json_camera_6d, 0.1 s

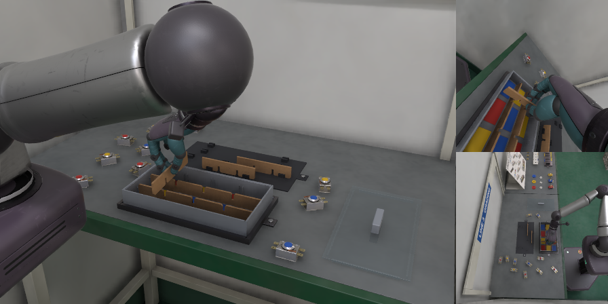R -117 32 923, 3 80 60, -90 -24 37, 0, tips 15 39 124, 24 54 125, 7 54 125, -10 42 56, -22 42 51. Camera 501, 0 -90 -43
{"arm": {"position": [-0.117, 0.032, 0.923], "rotation": [-0.440, 0.553, -0.708, -0.897, -0.241, 0.370], "gripper": 0.000, "thumb": [0.015, 0.039, 0.124], "index": [0.024, 0.054, 0.125], "middle": [0.007, 0.054, 0.125], "ring": [-0.010, 0.042, 0.056], "little": [-0.022, 0.042, 0.051]}}

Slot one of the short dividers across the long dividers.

{"arm": {"position": [-0.117, 0.034, 0.925], "rotation": [-0.445, 0.502, -0.741, -0.895, -0.248, 0.370], "gripper": 0.000, "thumb": [0.016, 0.047, 0.121], "index": [0.023, 0.050, 0.124], "middle": [0.006, 0.051, 0.124], "ring": [-0.011, 0.043, 0.056], "little": [-0.021, 0.041, 0.052]}}
